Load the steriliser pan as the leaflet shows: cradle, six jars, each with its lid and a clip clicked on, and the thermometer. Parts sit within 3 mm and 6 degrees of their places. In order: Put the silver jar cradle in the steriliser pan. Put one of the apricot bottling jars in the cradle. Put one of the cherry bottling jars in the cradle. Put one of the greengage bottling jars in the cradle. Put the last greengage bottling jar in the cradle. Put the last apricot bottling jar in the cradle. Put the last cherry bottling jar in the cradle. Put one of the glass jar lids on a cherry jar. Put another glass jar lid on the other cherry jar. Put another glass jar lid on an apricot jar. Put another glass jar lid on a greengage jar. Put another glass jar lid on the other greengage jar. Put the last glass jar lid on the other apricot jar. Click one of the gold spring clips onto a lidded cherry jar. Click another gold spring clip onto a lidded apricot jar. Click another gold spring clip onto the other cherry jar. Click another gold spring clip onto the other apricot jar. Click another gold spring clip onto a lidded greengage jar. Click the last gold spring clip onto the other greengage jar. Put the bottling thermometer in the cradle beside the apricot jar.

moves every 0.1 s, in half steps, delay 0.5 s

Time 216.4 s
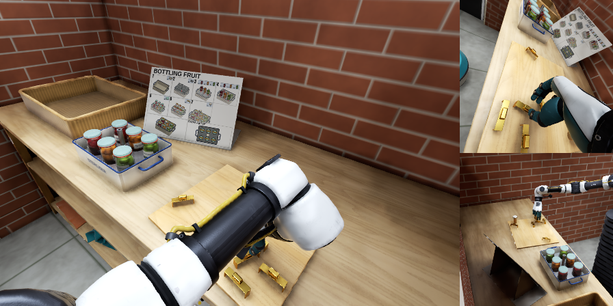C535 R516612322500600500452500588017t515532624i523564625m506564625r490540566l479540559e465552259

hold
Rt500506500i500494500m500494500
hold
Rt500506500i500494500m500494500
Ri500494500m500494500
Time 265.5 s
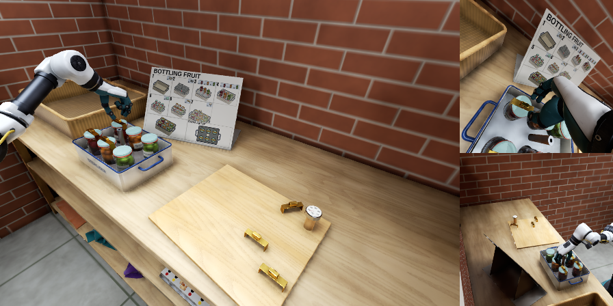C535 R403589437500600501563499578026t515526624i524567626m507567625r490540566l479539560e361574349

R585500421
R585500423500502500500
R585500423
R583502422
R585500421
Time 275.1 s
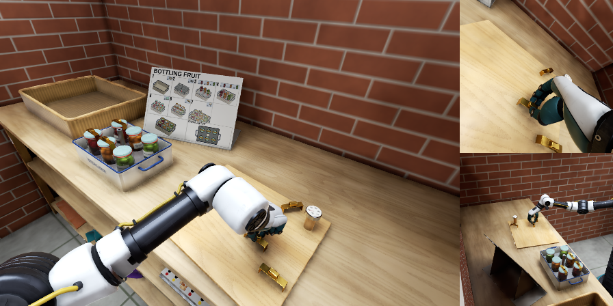C535 R523617334500600500565500576007t515536623i523558625m506558625r491540559l479540554e437578278

hold
Rr500502499
hold
R494494497
R493486499
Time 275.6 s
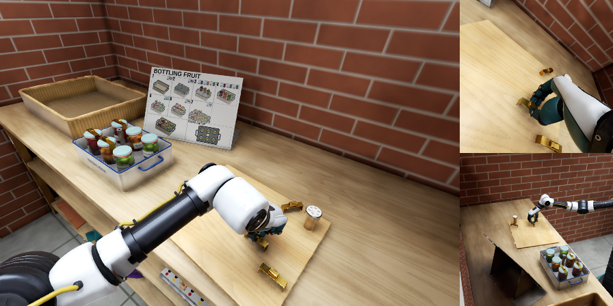C535 R523617334500600500565500576007t515536623i523558625m506558625r490541557l478541551e437577279

R489474503
R473456516
R457444531
R439436546500498500500
R429432557
R422432561500498500500
R425432561500498500500
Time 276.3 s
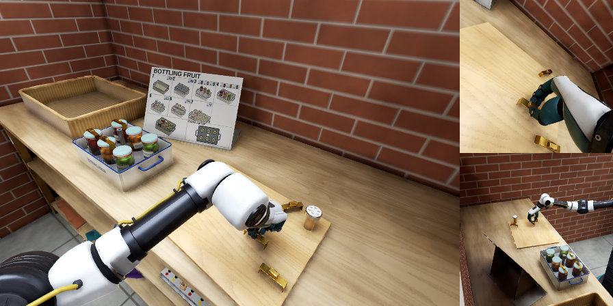C535 R521614336500600500565500576007t515536623i523558625m506558625r490543556l478541551e437578278

R429440557
R433450555
R430466555500498500500
R426480559
R419486567500496500500
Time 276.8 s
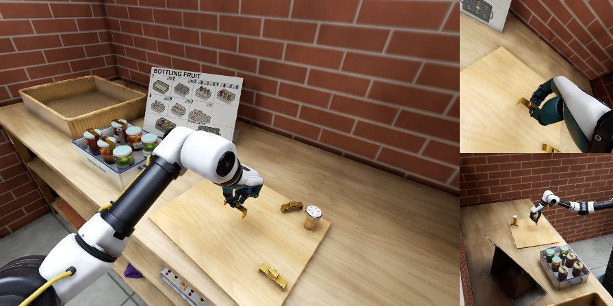C535 R506598349501600500564499577007t515536623i523558625m506558625r490543556l478541551e435581281

R412488574
R408486575
R408488575499498501500
R409488574
R411488575500496500500
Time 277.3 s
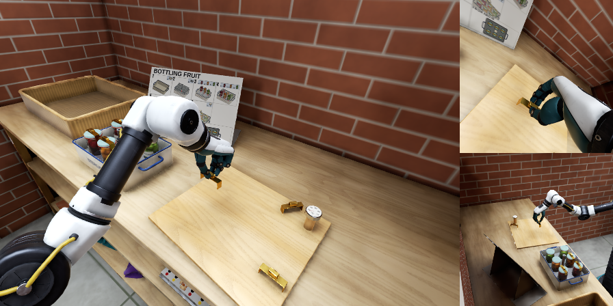C535 R488591364501600500563499578007t515536623i523558625m506558625r490543556l478541551e428584294

R409488574
R408486575
R408488575500498500500t500514495m499492496
R411488575
R411490575500498500500
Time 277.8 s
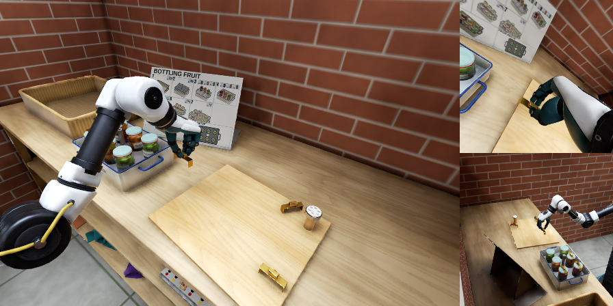C535 R467589384500600500561500579007t515536623i523558625m506558625r490543556l478541551e413587313

R408492575500498500500
R408492575500496500500
R409492574
R415492571
R419494567501498499500
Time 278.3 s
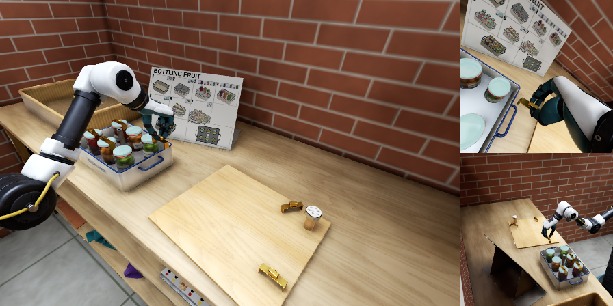C535 R445587403500600500560500580007t514536623i523558625m506557625r490543556l478541551e395583328

R430494555
R444496543
R461496529
R475496517
R489496506
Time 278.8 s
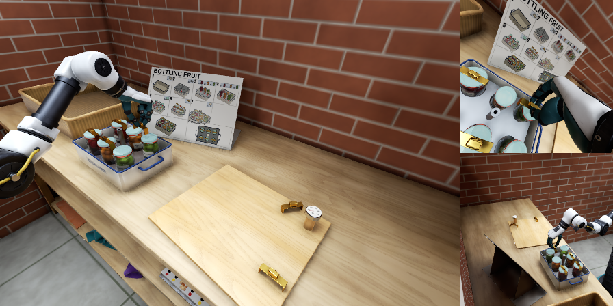C535 R424586422500600500558500581007t514536623i523558625m506557625r490543556l478541551e380573337

hold
hold
hold
hold
hold
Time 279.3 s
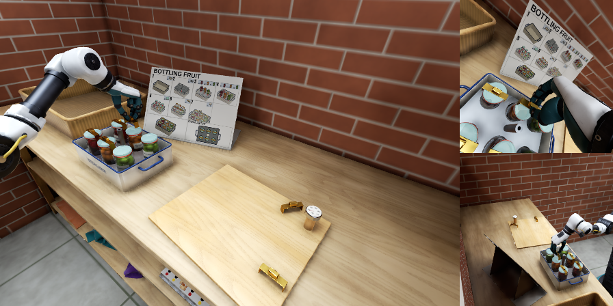C535 R416586429500600500558500581007t514536623i523558625m506557625r490543556l478541551e375568340

R499496499
hold
R499496499
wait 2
R500504497500498500500
R500512497
R500526497
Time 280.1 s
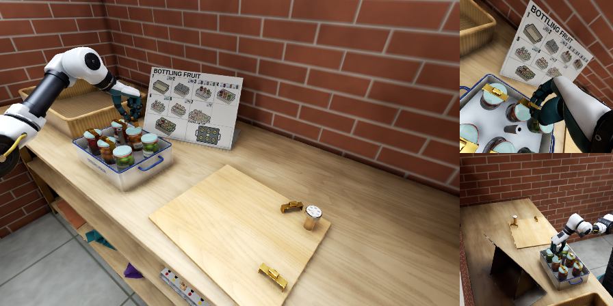C535 R416586429500600500558500582007t514536623i523558625m506557625r490543556l478541551e375568340

R500532497
R500530497
R499522499
R497514497
R497514497
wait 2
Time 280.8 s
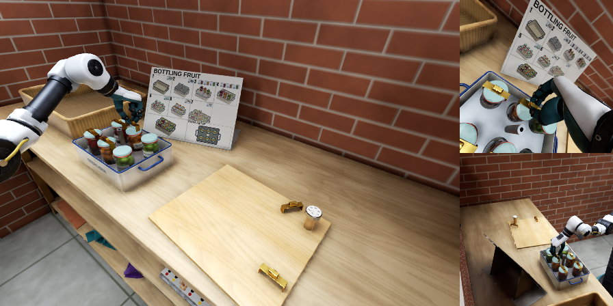C535 R416592429500600500557500582007t514536623i523558625m506557625r490543556l478541551e375572339

hold
R497508497t502521492i499489496m500489494
R497516497t502524491i499488496m499487494
R497522497t502524490
R497530497m499488494
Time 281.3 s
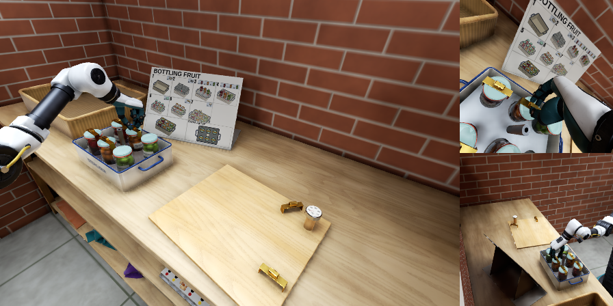C535 R416596429500600500557500582007t514535623i523557625m506557625r490543556l478541551e375573338

R497532497
R497534497496498501500t504526489i497488495m500489495
hold
R497530497
R497520497
R497510497
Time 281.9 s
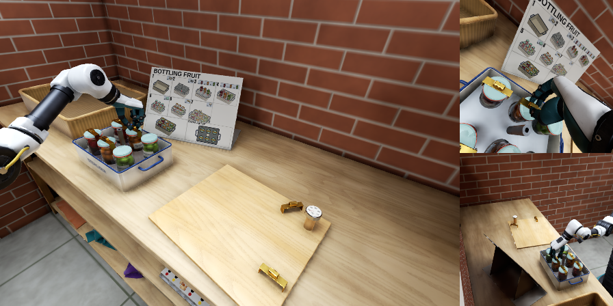C535 R417596429501600502557498582006t514535623i524556625m506556624r490543556l478541551e375574338

R497502497
R497494497
R496486496
R496480496
R497480497
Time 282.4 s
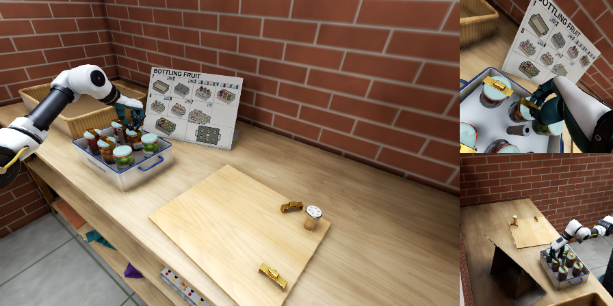C535 R416596429501600501557499582006t515535623i524556625m505556624r490543556l478541551e375573338

hold
hold
hold
hold
R497500497
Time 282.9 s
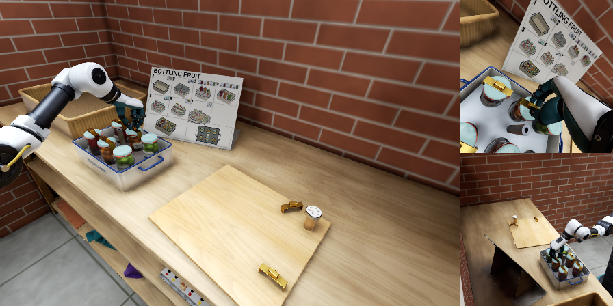C535 R416595429500600499557501582006t515535624i524557625m505557625r490543556l478541551e375573338

R496504499
R496506499
R497502500t502519492i498491496m500491495
Rt501507498i499497499m500497499
Rt500499500i500501500m500501500
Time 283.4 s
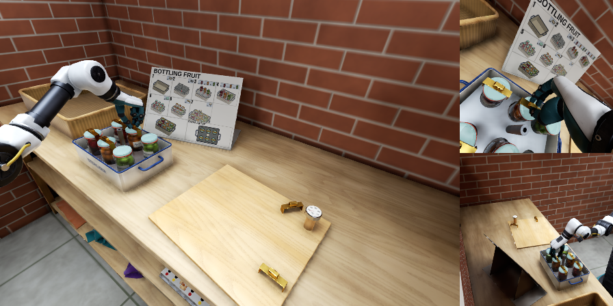C535 R416594429500600500557500582006t515535624i524557625m505557625r490543556l478541551e375572338

Rt500497500i500503500m500503500
R499498496t500497500i500504500m500504500
hold
Rr500500501l500500501
Ri500502500m500502500r500498504l500499503
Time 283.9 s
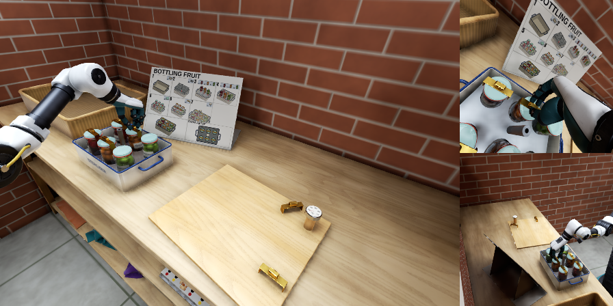C535 R416596429500600500557500582009t515534624i523558625m506558625r490543556l478541551e375573338

Rt500499500r500499503l501497504
Rr500498506l501498505
Rr500500504l500499503
Rr500500504l500500502
Rr500500502l500500502
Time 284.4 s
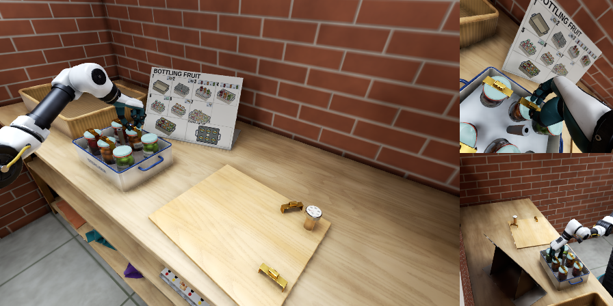C535 R416596429500600500557500582015t515531624i523561625m506561625r490543556l478541551e375573338

Rr500500502
R497490497t500498500i500502500m501502500r500500502l501500502
R497478497r500500502
R504468490t500496501i500504501m500504501r500499501l500500502
R515464478r500499501l500500501
R536472460500502500500i500502500
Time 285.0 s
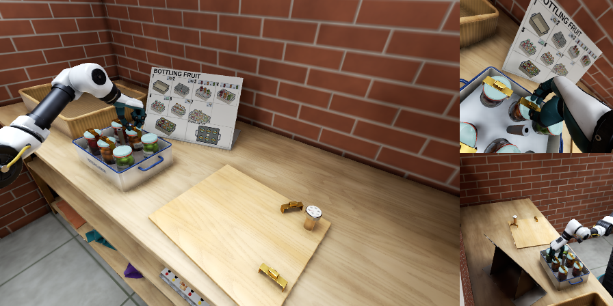C535 R417596429500600500557500582017t515531624i524563625m506563625r490541564l478539558e375573338

R554484441m500501500
R569498425500502500500
R579502415500502500500t501500500
R583502411
R585502409
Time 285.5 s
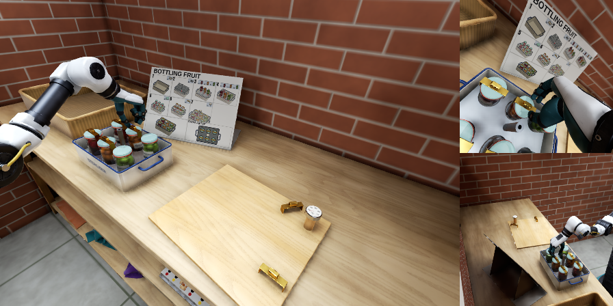C535 R420590426500600500557500582025t514526625i524567626m506567626r490540566l479539560e377573338

R583502411499502501500
R582502412
R582502412500502500500
R583504411499502499500
R583502411
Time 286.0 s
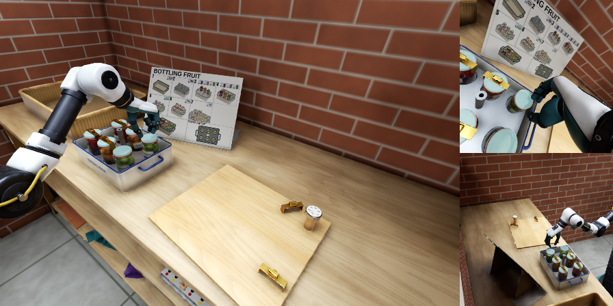C535 R439591406500600501558499581026t515526625i524567625m506567626r490540566l479539560e391586328

R582502412500502500500
R583502411500504500500
R582504412
R582502412
R583502411500502500500
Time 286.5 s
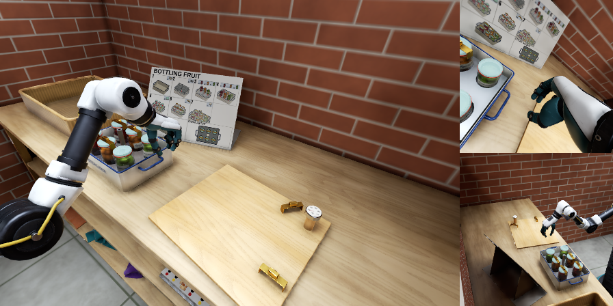C535 R460593384500600500559500580026t515526625i524567625m506567626r490540566l479539560e410592311

R583502411
R585502409
R583502411500502500500
R585502409
R582502412501504499500
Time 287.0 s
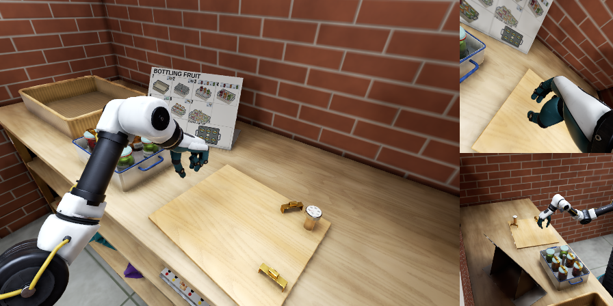C535 R481594362500600500561500579026t515526625i524567625m506567626r490540566l479539560e428589287

R583502411
R583502411
R583502411500502500500
R583502411
R580502414500502500500
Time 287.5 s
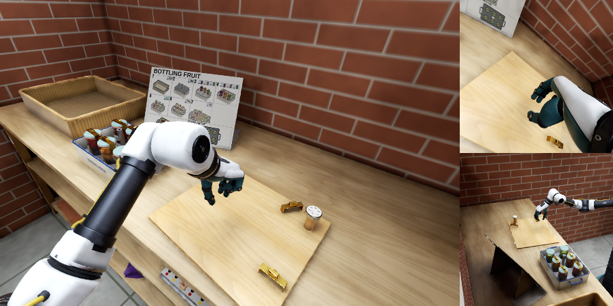C535 R502596340500600499562500578026t515526625i524567625m506567626r490540566l479539560e439576263

R571504421500502500500
R554508435500502500500
R537512453
R521520470
R505522486
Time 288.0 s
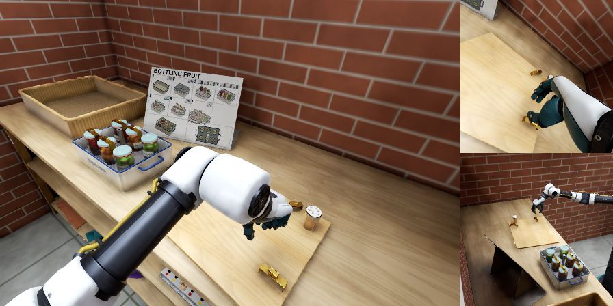C535 R523597319500600500564500577026t515526625i524567625m506567626r490540566l479539560e442567258

R498516493
R496506496
hold
hold
R491496497
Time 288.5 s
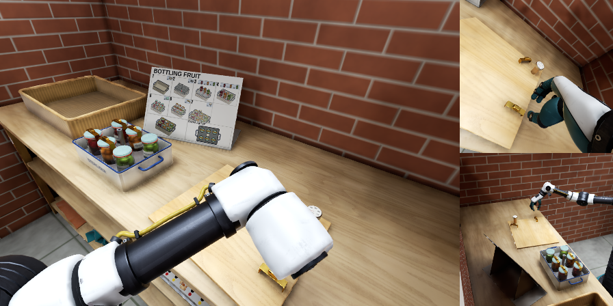C535 R534602308499600500564500577026t515526625i524567625m506567626r490540566l479539560e442564270

hold
R491496497t500502500m500499500
R487498502t500507499i500498500m500497499r500500499l500500499
R479502507t500502500i500499500m500499500r499500500l501500500
R473514513500502500500t500507498i500497499m500497499r500500499l500500499
R471528513t500499500i501500500m500501500r500500501l500500501
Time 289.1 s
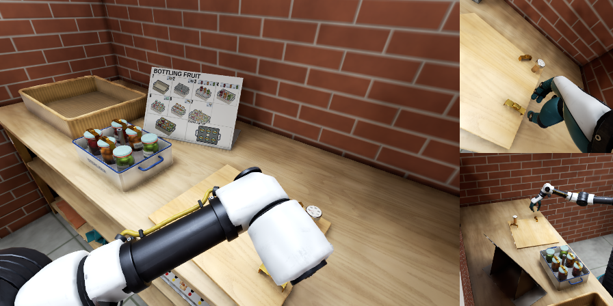C535 R534603308500600500564500577026t515526625i524567625m506567626r490540566l479539560e442564271

R478540509t500505499i500498500m500497499r500500499l500501500
R486546503t501509497i499496499m500496498r500500497l501501498
R493540499t501513496i499493498m500494498
R494532497t499495501i500500501m500501501r500500501l500500501
R494520497t499490503l500500502
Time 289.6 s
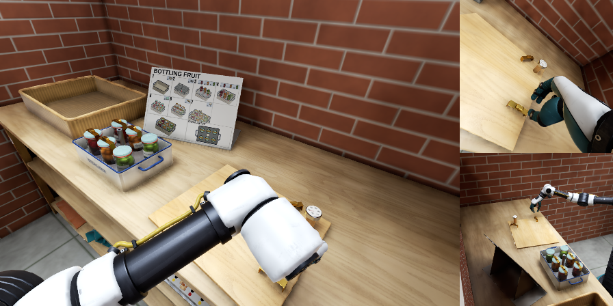C535 R531606310500600500565500576018t515532624i524565625m506565625r490540566l479539559e442568263

R494512497
Rt500495501i500501500l500500501
R494498497
Rt500502500i500498499m500499500
Rt500505500i500495500m500496500
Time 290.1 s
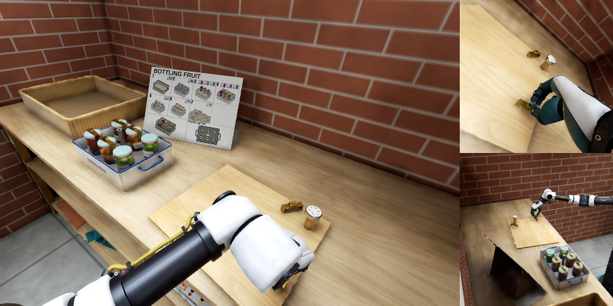C535 R530616311499600500565500576009t515538622i523562625m506562624r490540564l479539558e441572261

hold
Rt500505500i500496500m500495500
Rt500504500i500495500m500495500
Rt500499500i500499500m500495500
Rt500504498i499498499m500499499l501500499
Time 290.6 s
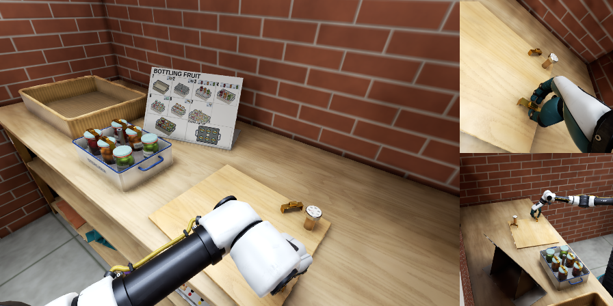C535 R530618311500600500565500576016t515532624i524562625m506563625r490540566l478539560e441572262

Rt501512496i499495498m500497498r500500498l501500498
Rt502519494i499493497m500495497r500500497l501500497
Ri499492497m500493496
Ri498491497r500500497l500500497
Rm499492496r500500497
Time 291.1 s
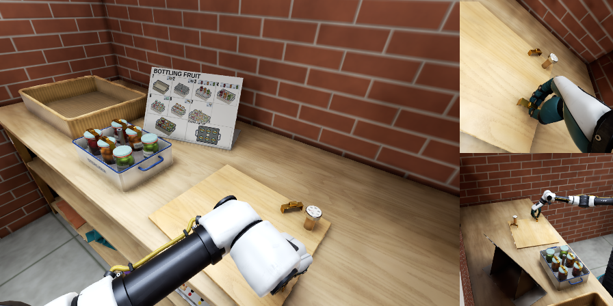C535 R530617311500600500565500576010t515533625i524558626m506557626r490540566l479539560e441572262

Rl500500498
Rr500500497l501501498
hold
Rr500501497l500501498
R491494497
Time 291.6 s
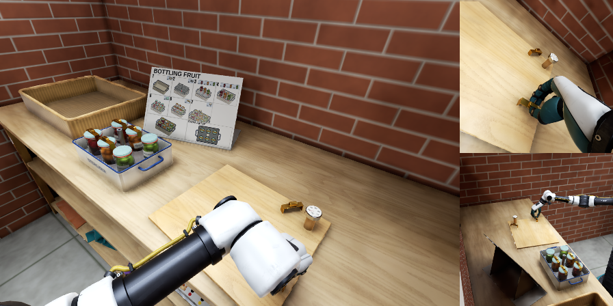C535 R530618311500600500565500576007t515536624i523558625m507558625r490540562l479540556e441572262

R490494496l500500498
hold
Rr500501499l500501499
hold
hold
R492484500m500493497r499501499l500500499
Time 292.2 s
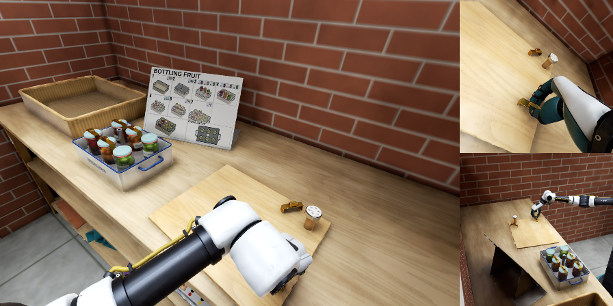C535 R530617311500600500565500576007t515536624i523558626m506558625r490541558l479541552e441572261

R487472504
R473454519
R457442536
R440432553501498499500
R429430565
R424430571500498500500
R424432571500498500500
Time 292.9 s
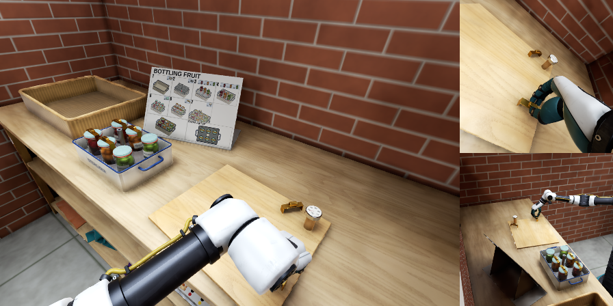C535 R529615312500600500565500576007t515536624i523558626m507558625r490542556l478542551e441571258

R426440568
R426454565501498501500
R419468569501496501500
R411482572
R404488577
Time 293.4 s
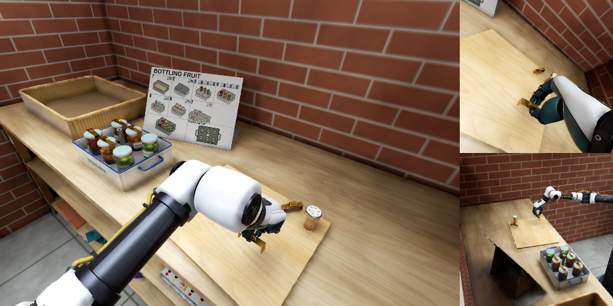C535 R514599327500600500564500577007t515536624i523558626m507558625r490542556l478541551e442569254

R404490577499498501500
R402488575
R401490571500496500500
R399490570
R401490568
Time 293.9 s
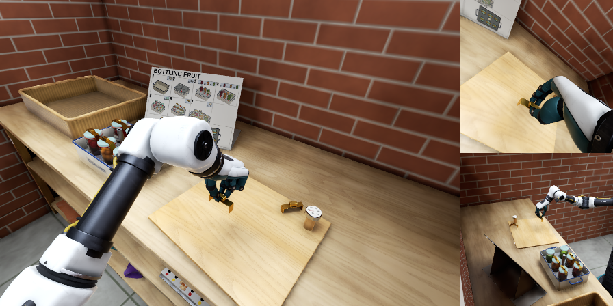C535 R495591345500600500563499578007t515536624i523558626m507558625r490542556l478541551e438580268

R398488568500498500500
R395488566500496500500
R395490563
R394490561
R392490560497498500500
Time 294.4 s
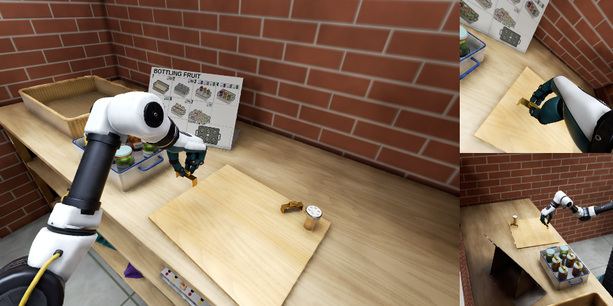C535 R471589364500600501561499579007t515536624i523558626m507558625r490542556l478541551e425592292

R394490559497496500500
R396490553500496500500
R402492547
R414492540
R430492532500498500500
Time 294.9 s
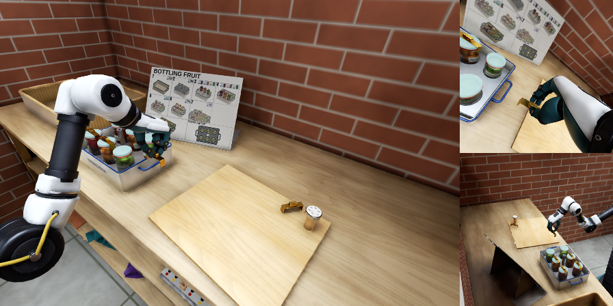C535 R446588380500600501560499580007t515536624i523558626m507558625r490542556l478541551e402596314

R452494521
R471494513
R486496506
hold
hold
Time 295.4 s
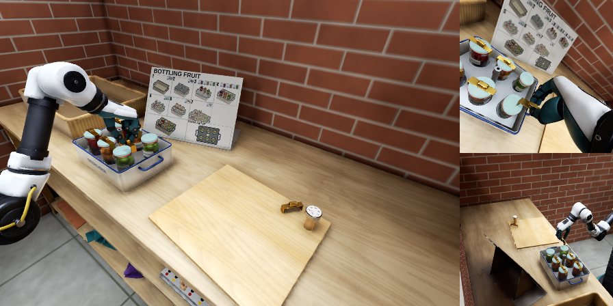C535 R423586393500600500558500581007t515536624i523558626m507558625r490542556l478541551e381595326

hold
hold
hold
R501498499
hold
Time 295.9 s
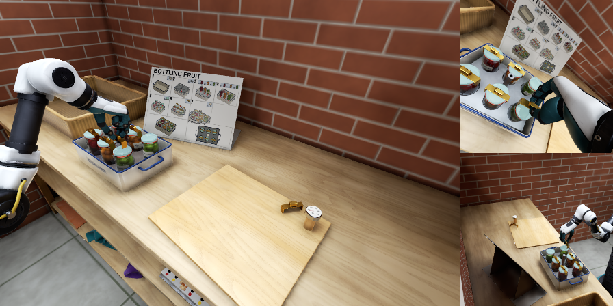C535 R418586395500600500558500582007t515536624i523558626m507558625r490542556l478541551e378594328

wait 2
R499508499
R500520500
R500534500500502500500
R499538499
R499532499
R499520499
R499508499
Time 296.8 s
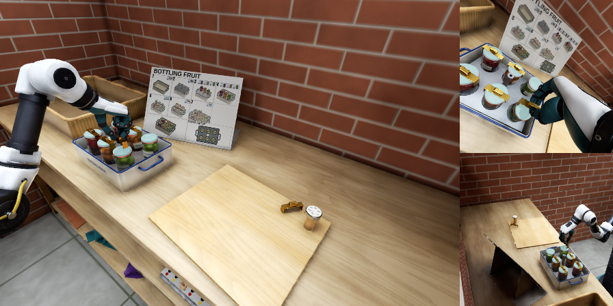C535 R419588395500600500558500582007t515536624i523558626m507558625r490542556l478541551e378596327

hold
hold
hold
hold
R497506497t503523491i498488495m499489495r500501500
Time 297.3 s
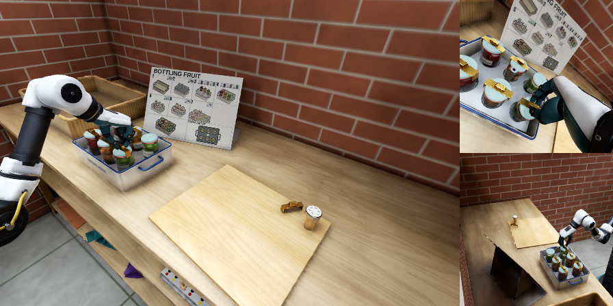C535 R419595396500600500558500581007t515536624i523558625m507558625r490542556l478541551e378600324

R497516497t503525489i498486494m499488494
R497522497t503526488m499487494
R496528499497500500500t503526489
R497530500
R497532500t503527489
hold
R499528499
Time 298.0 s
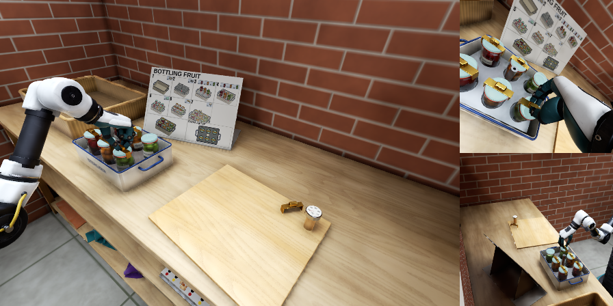C535 R419596396500600501558499581006t515536624i523557625m506558624r490543556l478541551e377600323

R497520500
R496510499
R496502499
R497492497
R497486497
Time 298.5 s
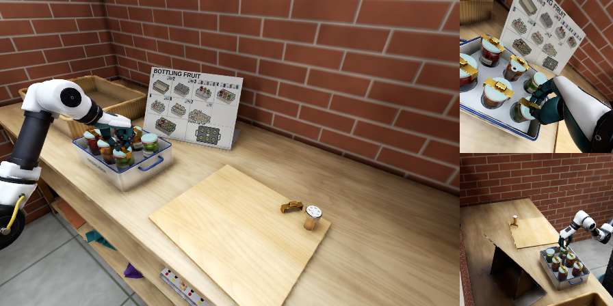C535 R419596396501600502559498581006t515536624i524557625m507558624r490543556l478541551e378601323

R497480497
R496480499
R496482499
hold
hold
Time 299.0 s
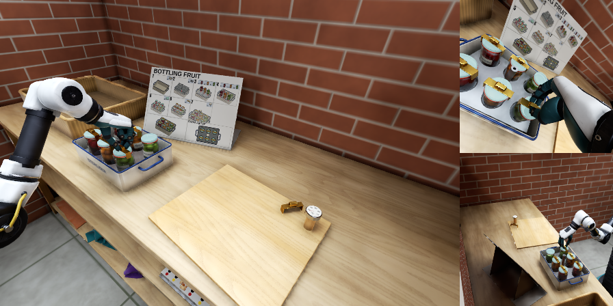C535 R419596396500600500558500581006t515536624i524557625m507558625r490543556l478541551e378600324

hold
R499500499
R500504497
R500506497
R499502499t503521491i498490496m499490495
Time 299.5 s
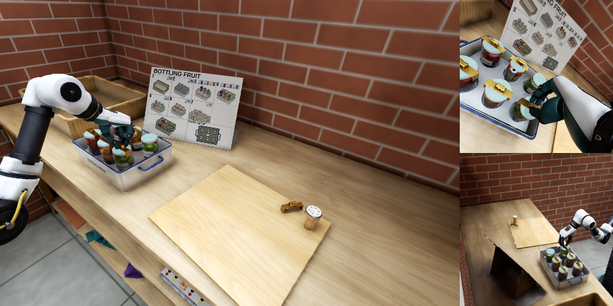C535 R419594396500600500558500581006t515536624i524557625m507558625r490543556l478541551e377599324

Rt501507498i499497499m500497499
Rt500499500i500501500m500501500
Rt500497500i500503500m500503500
Rt500496500i500505500m500505500
hold
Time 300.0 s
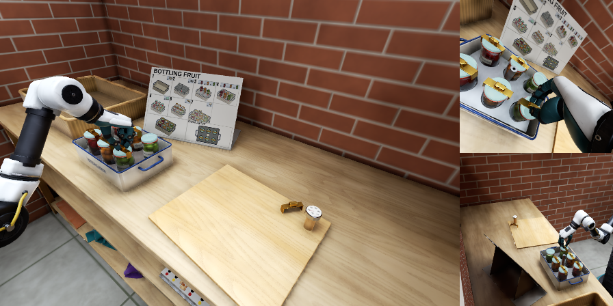C535 R419596396500600500558500581006t515536624i524557625m507558625r490543556l478541551e378600324

Rt500497500i500502500m500502500r500499501l500499501
Rr500500503
Rr500499504l500499504
Ri500501500m499500500r500497504l501499504
Rr500498506l501499506
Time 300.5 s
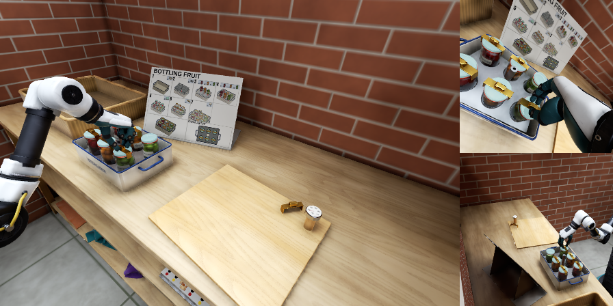C535 R419596396500600500558500581016t515532624i524562625m507563625r490543556l478541551e378600324

hold
Rl500500503
Rr500500502l500500502
R497490497t500499500i500501500m500502500
R497480497
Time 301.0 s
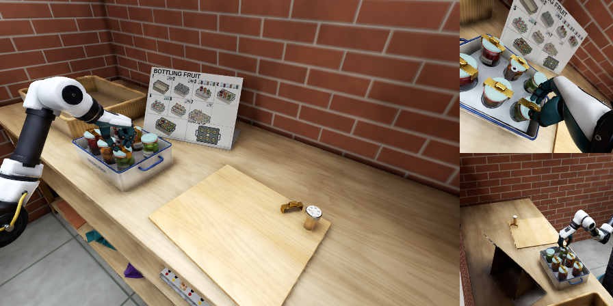C535 R419596396500600500558500581018t515530624i524563625m507563625r490540561l478540555e378600324

R504468493t500496500i500504500m500504500r500500501
R515464487500498500500
R533470474500494500500
R554484458500490500500
R574494443500488500500
R588500435500486500500
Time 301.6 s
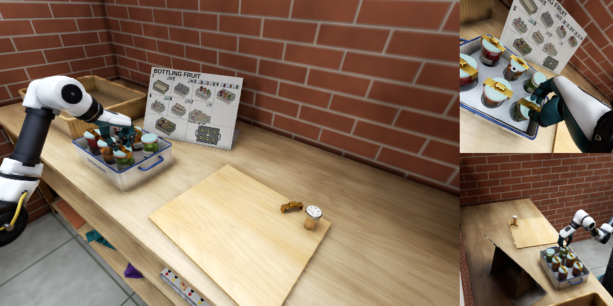C535 R419594395500600500558500581020t515529624i524564625m506565625r490540566l478539559e378598325

R593500429500484500500
R595500427500484500500
R595498427500486500500
R593498429500486500500
R595498427501484501500
